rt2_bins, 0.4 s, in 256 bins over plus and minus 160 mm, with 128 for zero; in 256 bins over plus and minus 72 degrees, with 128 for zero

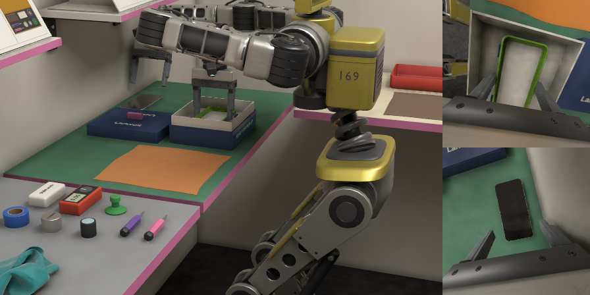R 602 -287 58, 1 41 -91, 100 -3 0, 94. L 302 -33 59, 0 10 -99, 100 0 0, 80. Base. Camera -311 1713 639, 30 -89 -34, -95 -32 0

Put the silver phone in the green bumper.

0 128 151 109 128 128 128 37 128 125 128 128 128 128 76 128 128 128
